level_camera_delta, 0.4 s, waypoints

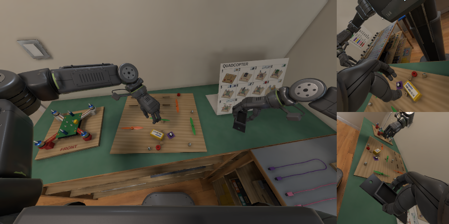R 317 388 297, 0 100 0, -87 0 50, 37, tips 13 13 105, 20 62 105, 5 62 106, -9 36 47, -18 35 43. L -77 399 296, 0 100 -1, -82 0 58, 31, tips 12 -18 104, 20 -61 105, 5 -61 105, -8 -34 55, -18 -33 50. Base. Head 0 50. Camera 560, 0 77 64, 100 0 0

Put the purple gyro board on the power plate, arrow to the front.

R501500500500500500485t501515498i499493499m500492498r500500500l500500501 L586545498500544500501t500500500i500500500m500500500r500500500l501501499 B500500500
